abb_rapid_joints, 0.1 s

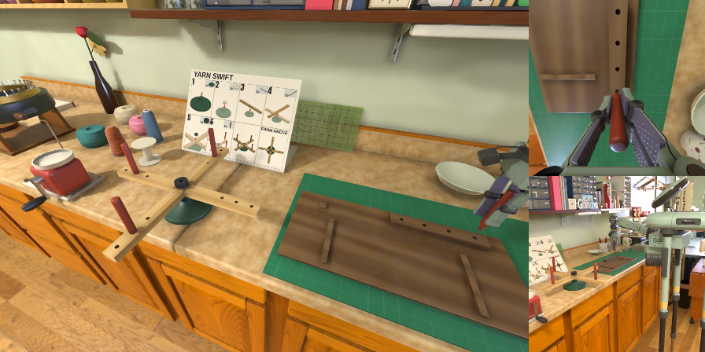R joints 72 108 -77 77 -74 106 -81, 709 -287 104, 0 0 -100, 100 1 0, 13. Torso joints 618. Base. Camera 236 33 447, 74 30 -61, 38 -93 0
MoveAbsJ [71.8,108.5,-77.4,77.2,-74.1,105.9,-81.1], vmax, fine, tool0;
g_MoveTo 13.4;
Set_torso [618.1];
Set_base [0.0,0.0,0.0];

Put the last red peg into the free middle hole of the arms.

MoveAbsJ [71.4,111.0,-75.0,79.9,-71.0,107.8,-76.6], vmax, fine, tool0;
g_MoveTo 8.0;
